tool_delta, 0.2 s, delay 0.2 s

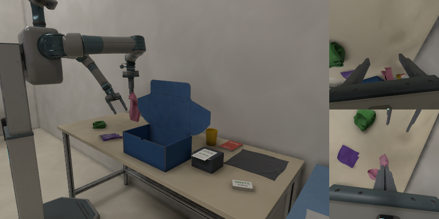R -253 251 1657, 0 100 0, 60 0 80, 3. L -372 430 1802, 53 73 -43, 73 -14 67, 97. Base. Camera 528, 0 23 97, 100 0 0

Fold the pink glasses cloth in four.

R516492479501500480499 L508495499516488494503
